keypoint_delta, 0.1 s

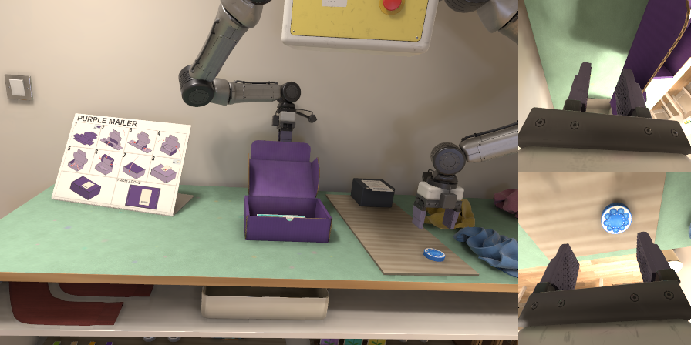R 485 358 843, 1 100 -1, 100 -1 7, 74. L 108 251 1215, 1 97 -25, 6 -25 -97, 34. Base. Camera 466, 2 29 96, 100 -7 0

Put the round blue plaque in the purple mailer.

R518529495501501500501500500 L500500500499500500499500500 B500500500
